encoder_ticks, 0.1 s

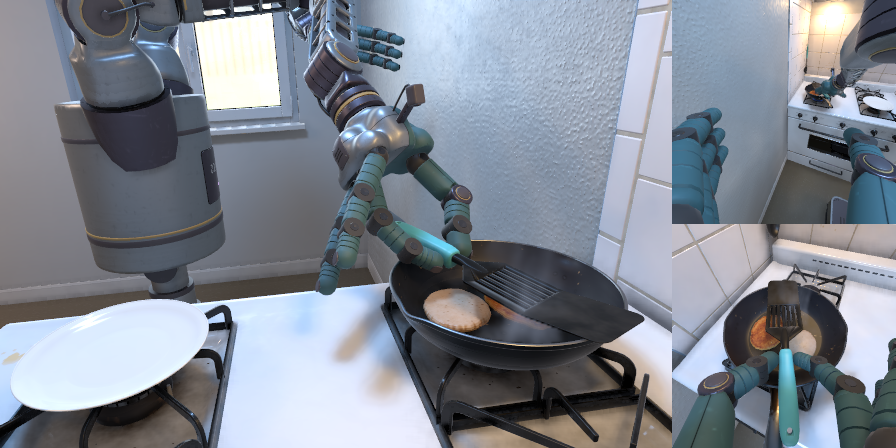R joints -27 89 -82 124 150 31 18, 573 -660 1019, 31 -68 -66, -91 -41 -1, 22, tips 0 -23 231, 37 164 206, 0 27 235, -37 164 207. L joints 15 22 -9 125 72 61 -62, 610 101 1294, 35 -88 -32, -93 -37 -1, 202, tips 0 120 232, 37 -117 234, 0 -117 234, -37 -117 234. Torso joints 253. Camera 375 -1164 1248, 10 94 -34, 99 -13 -5
1745,3060,1116,3462,3757,2402,2251,22,0,-23,231,37,164,206,0,27,235,-37,164,207,2219,2295,1942,3476,2868,2747,1347,202,0,120,232,37,-117,234,0,-117,234,-37,-117,234,253

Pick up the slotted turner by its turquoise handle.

1744,3060,1116,3463,3757,2402,2251,18,0,-21,231,37,163,208,0,21,233,-37,162,208,2219,2295,1942,3476,2868,2747,1347,202,0,120,232,37,-117,234,0,-117,234,-37,-117,234,253
